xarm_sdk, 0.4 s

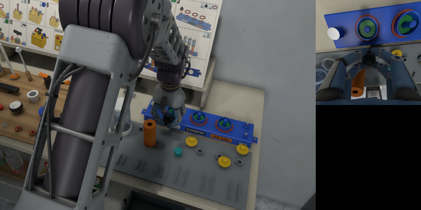R 864 -17 68, 0 0 -100, -8 -100 0, 8, tips 19 -10 146, 18 14 145, -18 13 146, -18 -11 146. Camera 287 -162 748, 66 21 -72, 32 -95 2
arm.set_servo_cartesian([863.6, -16.6, 68.2, -180.0, -0.2, -4.7])
arm.set_gripper_position(51)
arm.move_thumb(19.2, -10.0, 145.6)
arm.move_index(18.4, 13.6, 145.4)
arm.move_middle(-18.4, 12.5, 145.7)
arm.move_ring(-18.4, -10.8, 145.7)

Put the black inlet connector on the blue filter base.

arm.set_servo_cartesian([883.5, 4.5, 93.8, -180.4, 0.2, 24.6])
arm.set_gripper_position(0)
arm.move_thumb(18.5, -2.9, 142.6)
arm.move_index(18.4, 3.8, 141.6)
arm.move_middle(-18.4, 1.1, 141.2)
arm.move_ring(-18.4, -1.0, 141.8)
